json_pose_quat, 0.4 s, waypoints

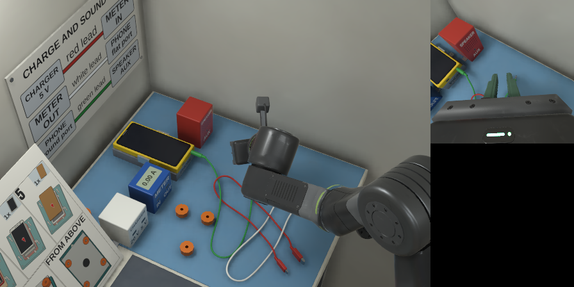R 518 -465 72, 32 -58 -75, -88 -48 0, 18. Camera 321 405 1089, 20 -63 -75, -95 -31 0
{"arm": {"position": [0.518, -0.465, 0.072], "rotation": [0.183, 0.805, -0.475, 0.306], "gripper": 0.018}}

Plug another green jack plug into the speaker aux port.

{"arm": {"position": [0.493, -0.473, 0.047], "rotation": [0.257, 0.678, -0.632, 0.274]}}
